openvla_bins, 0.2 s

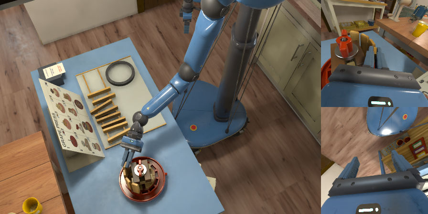R 157 -491 1966, 2 51 86, -7 86 -51, 94. L -160 263 1498, -29 93 -23, -95 -25 17, 10. Base. Camera 2355, -2 -51 -86

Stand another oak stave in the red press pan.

128 128 128 128 128 128 255 128 128 128 128 128 128 0 128 128 128
